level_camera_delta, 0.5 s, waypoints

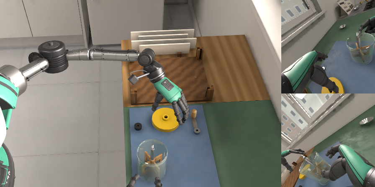R 13 1045 568, 25 25 94, 97 1 -26, 49, tips 15 15 124, 24 79 125, 6 79 125, -10 40 66, -22 40 59. L 90 1013 809, 0 98 -17, -80 10 59, 96, tips 15 12 123, 21 -106 124, 4 -106 125, -13 -107 122, -28 -104 102. Base. Camera 1146, 0 74 67, 100 1 0

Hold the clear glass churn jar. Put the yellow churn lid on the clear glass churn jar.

R500500500t500501500i500500500r500500500l500500500 L500534541518507497500t500500500 B500500500
